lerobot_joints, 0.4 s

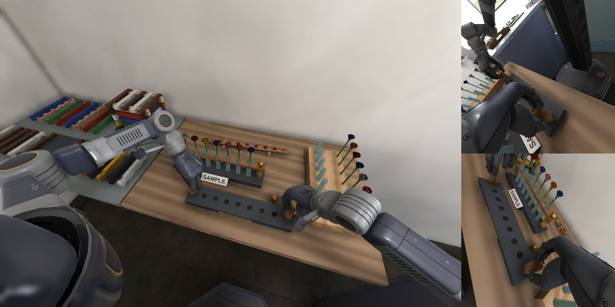R joints 57 60 -98 119 43 -65 27, 415 -96 83, 0 -2 -100, 80 59 -1, 25, tips 16 27 125, 24 67 126, 6 66 126, -10 42 56, -22 42 51. L joints 60 77 -95 80 115 -88 -98, 418 256 84, 0 0 -100, 44 90 0, 25, tips 15 -26 125, 24 -66 125, 7 -67 126, -10 -43 56, -22 -41 51. Torso joints 550. Base. Camera 110 22 631, 66 19 -73, 27 -96 0
{"right_j1.pos": 57.2, "right_j2.pos": 59.9, "right_j3.pos": -98.0, "right_j4.pos": 118.6, "right_j5.pos": 43.2, "right_j6.pos": -65.1, "right_j7.pos": 27.4, "right_grip.pos": 26, "right_thumb_x.pos": 16.0, "right_thumb_y.pos": 26.7, "right_thumb_z.pos": 125.0, "right_index_x.pos": 24.1, "right_index_y.pos": 66.6, "right_index_z.pos": 125.7, "right_middle_x.pos": 6.0, "right_middle_y.pos": 66.2, "right_middle_z.pos": 125.7, "right_ring_x.pos": -9.7, "right_ring_y.pos": 42.5, "right_ring_z.pos": 56.5, "right_little_x.pos": -22.0, "right_little_y.pos": 42.0, "right_little_z.pos": 51.3, "left_j1.pos": 60.4, "left_j2.pos": 77.1, "left_j3.pos": -95.0, "left_j4.pos": 79.8, "left_j5.pos": 114.9, "left_j6.pos": -87.6, "left_j7.pos": -98.4, "left_grip.pos": 26, "left_thumb_x.pos": 15.4, "left_thumb_y.pos": -26.1, "left_thumb_z.pos": 125.0, "left_index_x.pos": 24.2, "left_index_y.pos": -66.1, "left_index_z.pos": 125.3, "left_middle_x.pos": 6.5, "left_middle_y.pos": -66.7, "left_middle_z.pos": 126.3, "left_ring_x.pos": -10.1, "left_ring_y.pos": -42.7, "left_ring_z.pos": 56.1, "left_little_x.pos": -21.7, "left_little_y.pos": -41.3, "left_little_z.pos": 51.1, "t1.pos": 550.1, "forward.pos": 0.0, "left.pos": 0.0, "turn_left.pos": 0.0}

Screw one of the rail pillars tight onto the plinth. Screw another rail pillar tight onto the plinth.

{"right_j1.pos": 54.9, "right_j2.pos": 68.6, "right_j3.pos": -95.2, "right_j4.pos": 103.7, "right_j5.pos": 87.1, "right_j6.pos": -58.2, "right_j7.pos": -33.2, "right_grip.pos": 27, "right_thumb_x.pos": 15.7, "right_thumb_y.pos": 26.5, "right_thumb_z.pos": 125.0, "right_index_x.pos": 24.1, "right_index_y.pos": 67.5, "right_index_z.pos": 125.7, "right_middle_x.pos": 6.0, "right_middle_y.pos": 67.4, "right_middle_z.pos": 125.7, "right_ring_x.pos": -9.7, "right_ring_y.pos": 41.5, "right_ring_z.pos": 59.5, "right_little_x.pos": -22.0, "right_little_y.pos": 41.5, "right_little_z.pos": 53.3, "left_j1.pos": 76.1, "left_j2.pos": 75.5, "left_j3.pos": -97.9, "left_j4.pos": 95.9, "left_j5.pos": 107.3, "left_j6.pos": -63.7, "left_j7.pos": -62.6, "left_grip.pos": 28, "left_thumb_x.pos": 15.4, "left_thumb_y.pos": -25.8, "left_thumb_z.pos": 124.0, "left_index_x.pos": 24.2, "left_index_y.pos": -66.4, "left_index_z.pos": 125.3, "left_middle_x.pos": 6.5, "left_middle_y.pos": -68.0, "left_middle_z.pos": 125.4, "left_ring_x.pos": -10.0, "left_ring_y.pos": -40.6, "left_ring_z.pos": 61.0, "left_little_x.pos": -21.3, "left_little_y.pos": -39.7, "left_little_z.pos": 55.9, "t1.pos": 551.1, "forward.pos": 0.1, "left.pos": 0.2, "turn_left.pos": 0.0}
